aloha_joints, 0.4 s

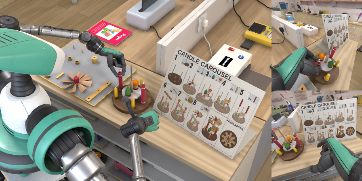R joints 17 64 -34 139 -153 52 -83, 423 -106 123, 18 65 -74, 97 -26 1, 51, tips 15 1 124, 15 92 126, 6 44 74, -10 40 66, -21 39 60. L joints 90 64 -103 96 129 -31 0, 526 168 122, -18 -62 -76, -96 29 -2, 4, tips 15 -33 124, 16 -59 126, 7 -45 63, -10 -43 56, -22 -41 51. Torso joints 304. Base. Camera -289 -935 1277, 47 57 -68, 77 -64 -1
[1.572, 1.125, -1.789, 1.668, 2.258, -0.542, -0.003, 0.04, 0.015, -0.033, 0.124, 0.016, -0.059, 0.126, 0.007, -0.045, 0.063, -0.010, -0.043, 0.056, -0.022, -0.041, 0.051, 0.300, 1.125, -0.593, 2.419, -2.662, 0.901, -1.454, 0.54, 0.015, 0.001, 0.124, 0.015, 0.092, 0.126, 0.006, 0.044, 0.074, -0.010, 0.040, 0.066, -0.021, 0.039, 0.060, 0.304, 0.000, 0.000, 0.000]

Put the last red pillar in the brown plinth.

[1.573, 1.126, -1.789, 1.667, 2.258, -0.543, -0.003, 0.67, 0.015, 0.012, 0.123, 0.014, -0.098, 0.126, 0.007, -0.044, 0.070, -0.010, -0.040, 0.065, -0.021, -0.038, 0.056, 0.300, 1.124, -0.593, 2.418, -2.662, 0.902, -1.454, 0.53, 0.015, 0.001, 0.124, 0.015, 0.092, 0.126, 0.006, 0.044, 0.075, -0.010, 0.039, 0.066, -0.021, 0.039, 0.060, 0.304, 0.000, 0.000, 0.000]
